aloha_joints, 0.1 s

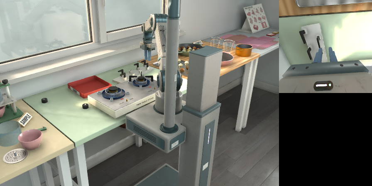R joints 38 46 6 68 -4 67 -123, 580 -357 117, -1 1 -100, -100 -2 1, 22. Torso joints 482. Base. Camera -801 1013 795, 66 -61 -44, -69 -73 -1
[0.655, 0.803, 0.097, 1.193, -0.077, 1.165, -2.144, 0.20, 0.482, 0.000, 0.000, 0.000]

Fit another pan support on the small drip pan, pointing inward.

[0.660, 0.915, 0.114, 1.022, -0.097, 1.215, -2.225, 0.20, 0.482, 0.000, 0.000, 0.000]
